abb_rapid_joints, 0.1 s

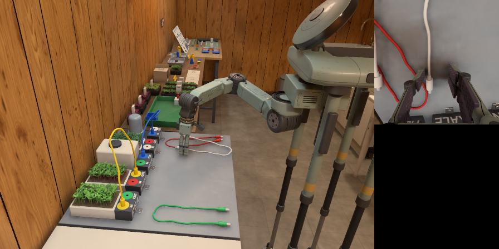R joints 63 98 -86 119 -84 88 -116, 659 -24 24, 5 -1 -100, 13 99 0, 50. Torso joints 619. Base. Camera 560 1157 751, 7 -89 -45, -100 -9 2
MoveAbsJ [63.3,98.0,-86.5,119.4,-84.0,87.9,-115.9], vmax, fine, tool0;
g_MoveTo 50.5;
Set_torso [619.0];
Set_base [0.0,0.0,0.0];

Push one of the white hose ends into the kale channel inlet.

MoveAbsJ [64.8,97.6,-86.9,119.8,-84.7,87.6,-117.0], vmax, fine, tool0;
Set_base [-0.1,0.0,0.0];
